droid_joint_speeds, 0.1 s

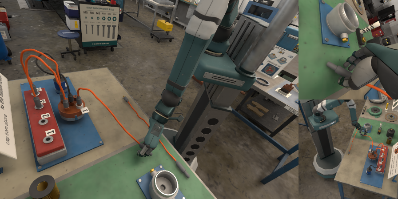R joints -62 58 115 -30 -26, 299 444 857, 26 -7 -96, 13 99 -3, 29, tips 15 25 124, 21 69 126, 4 69 125. Torso joints 780. Base. Camera 356 800 1403, -6 -77 -63, -97 -10 21

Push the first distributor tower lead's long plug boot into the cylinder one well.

[0.00, 0.00, 0.00, 0.00, 0.00, 0.81, 0.000, 0.000, 0.000, 0.000, 0.000, 0.000, 0.000, 0.000, 0.000, 0.000, 0.000, 0.000, 0.00]
